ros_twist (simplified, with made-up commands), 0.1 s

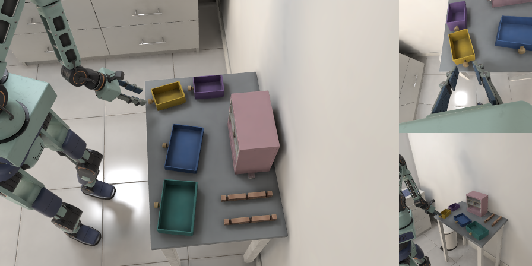R 316 306 865, 51 35 -79, 58 -82 1, 44. Base. Camera 759 -351 2073, -13 42 -90, 96 28 -1

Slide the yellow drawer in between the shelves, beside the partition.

twist: {linear: {x: 0.035, y: 0.029, z: -0.090}, angular: {x: 0.00, y: 0.00, z: 0.00}}
gripper: {position: 0.044}
cmd_vel: {linear: {x: 0.000, y: 0.000}, angular: {z: 0.00}}
